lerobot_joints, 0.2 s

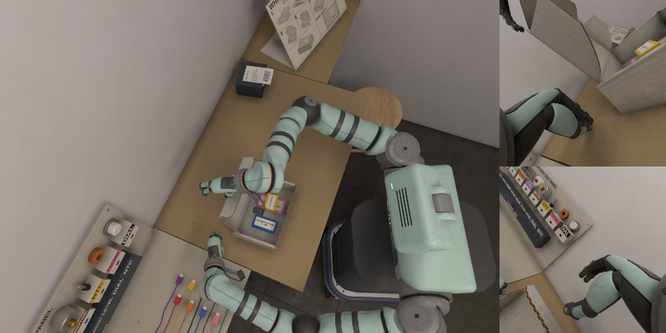R joints 109 49 -58 94 83 -107 101, 658 -82 1084, 34 -2 -94, 94 -5 34, 50, tips 12 8 104, 18 70 105, 4 71 105. L joints 77 26 -27 54 116 -77 -31, 681 12 859, 4 -41 -91, -26 88 -40, 0, tips 11 -34 104, 18 -39 105, 3 -41 105. Torso joints 137. Base. Camera 483 184 1977, 8 -37 -93, -100 -4 -8
{"right_j1.pos": 109.4, "right_j2.pos": 49.3, "right_j3.pos": -57.6, "right_j4.pos": 93.8, "right_j5.pos": 82.8, "right_j6.pos": -106.9, "right_j7.pos": 100.5, "right_grip.pos": 62, "right_thumb_x.pos": 12.3, "right_thumb_y.pos": 8.2, "right_thumb_z.pos": 104.4, "right_index_x.pos": 17.5, "right_index_y.pos": 70.3, "right_index_z.pos": 105.4, "right_middle_x.pos": 3.8, "right_middle_y.pos": 70.6, "right_middle_z.pos": 105.1, "left_j1.pos": 77.4, "left_j2.pos": 25.6, "left_j3.pos": -26.6, "left_j4.pos": 53.9, "left_j5.pos": 115.6, "left_j6.pos": -77.0, "left_j7.pos": -30.9, "left_grip.pos": 0, "left_thumb_x.pos": 10.7, "left_thumb_y.pos": -34.3, "left_thumb_z.pos": 103.8, "left_index_x.pos": 18.0, "left_index_y.pos": -39.4, "left_index_z.pos": 104.5, "left_middle_x.pos": 3.2, "left_middle_y.pos": -40.9, "left_middle_z.pos": 104.9, "t1.pos": 136.6, "forward.pos": 0.0, "left.pos": 0.0, "turn_left.pos": 0.0}

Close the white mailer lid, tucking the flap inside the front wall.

{"right_j1.pos": 109.2, "right_j2.pos": 49.7, "right_j3.pos": -58.7, "right_j4.pos": 97.8, "right_j5.pos": 84.2, "right_j6.pos": -109.7, "right_j7.pos": 105.5, "right_grip.pos": 62, "right_thumb_x.pos": 12.6, "right_thumb_y.pos": 8.7, "right_thumb_z.pos": 104.3, "right_index_x.pos": 17.5, "right_index_y.pos": 70.5, "right_index_z.pos": 105.0, "right_middle_x.pos": 3.8, "right_middle_y.pos": 70.9, "right_middle_z.pos": 105.4, "left_j1.pos": 77.2, "left_j2.pos": 25.4, "left_j3.pos": -26.9, "left_j4.pos": 54.9, "left_j5.pos": 115.4, "left_j6.pos": -77.0, "left_j7.pos": -30.3, "left_grip.pos": 0, "left_thumb_x.pos": 12.2, "left_thumb_y.pos": -37.2, "left_thumb_z.pos": 103.1, "left_index_x.pos": 18.2, "left_index_y.pos": -40.4, "left_index_z.pos": 104.8, "left_middle_x.pos": 3.3, "left_middle_y.pos": -40.6, "left_middle_z.pos": 104.8, "t1.pos": 136.6, "forward.pos": 0.0, "left.pos": -0.1, "turn_left.pos": 0.0}
